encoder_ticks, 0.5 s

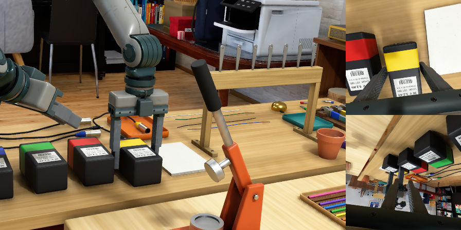R joints 72 0 -85 112 40 -56 42, 446 328 934, 20 81 -56, -97 24 0, 24. L joints -54 123 19 102 104 -49 -19, 529 507 794, 0 0 -100, 72 69 -1, 88. Torso joints 641. Camera 918 -596 1286, -25 92 -31, 95 29 8
2863,2043,1078,3327,2498,1413,2531,24,1435,3443,2259,3208,3236,1494,1826,88,641

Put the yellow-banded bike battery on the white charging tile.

2862,2043,1078,3329,2496,1412,2532,24,1472,3436,2253,3220,3240,1469,1826,60,641
